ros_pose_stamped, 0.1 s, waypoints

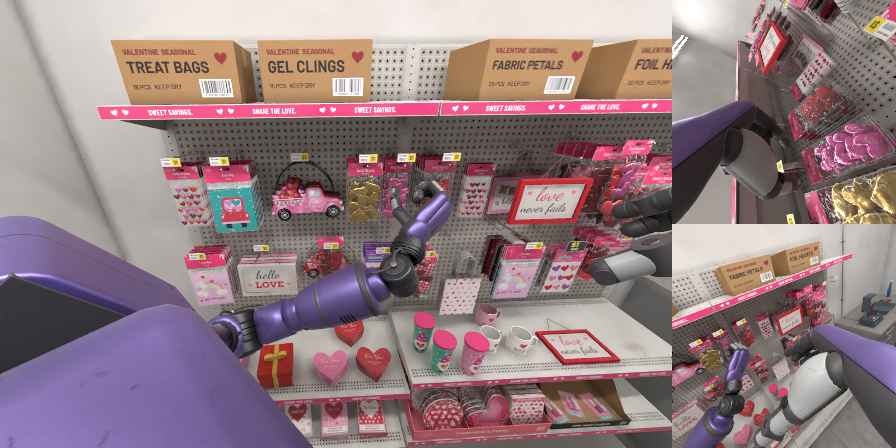R 551 -11 1660, 9 75 -65, 99 -12 -1, 168, tips 26 -19 216, 37 182 218, 7 183 219, -22 184 213, -49 181 180. L 879 446 1542, 51 76 39, -75 62 -23, 37, tips 26 -38 218, 37 -126 220, 3 -76 130, -18 -71 116, -37 -68 104. Camera 105 62 1817, 66 61 -44, 67 -74 -1
right_pose: {position: {x: 0.5509, y: -0.0107, z: 1.6601}, orientation: {x: -0.682, y: -0.602, z: -0.310, w: 0.278}}
right_gripper: {position: 0.1680}
right_thumb: {thumb_x: 0.0262, thumb_y: -0.0185, thumb_z: 0.2162}
right_index: {index_x: 0.0369, index_y: 0.1823, index_z: 0.2183}
right_middle: {middle_x: 0.0070, middle_y: 0.1831, middle_z: 0.2193}
right_ring: {ring_x: -0.0219, ring_y: 0.1838, ring_z: 0.2128}
right_little: {little_x: -0.0491, little_y: 0.1807, little_z: 0.1800}
left_pose: {position: {x: 0.8791, y: 0.4464, z: 1.5419}, orientation: {x: -0.320, y: 0.450, z: 0.294, w: 0.780}}
left_gripper: {position: 0.0373}
left_thumb: {thumb_x: 0.0259, thumb_y: -0.0376, thumb_z: 0.2177}
left_index: {index_x: 0.0369, index_y: -0.1264, index_z: 0.2199}
left_middle: {middle_x: 0.0026, middle_y: -0.0758, middle_z: 0.1295}
left_ring: {ring_x: -0.0182, ring_y: -0.0707, ring_z: 0.1159}
left_little: {little_x: -0.0374, little_y: -0.0682, little_z: 0.1040}

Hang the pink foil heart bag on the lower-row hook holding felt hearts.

right_pose: {position: {x: 0.5506, y: -0.0112, z: 1.6594}, orientation: {x: -0.681, y: -0.602, z: -0.310, w: 0.279}}
right_thumb: {thumb_x: 0.0261, thumb_y: -0.0185, thumb_z: 0.2162}
left_pose: {position: {x: 0.8888, y: 0.4407, z: 1.5551}, orientation: {x: -0.293, y: 0.465, z: 0.333, w: 0.766}}
left_thumb: {thumb_x: 0.0259, thumb_y: -0.0380, thumb_z: 0.2177}
left_index: {index_x: 0.0373, index_y: -0.1266, index_z: 0.2198}
left_middle: {middle_x: 0.0031, middle_y: -0.0762, middle_z: 0.1300}
left_ring: {ring_x: -0.0183, ring_y: -0.0708, ring_z: 0.1159}
left_little: {little_x: -0.0367, little_y: -0.0682, little_z: 0.1039}
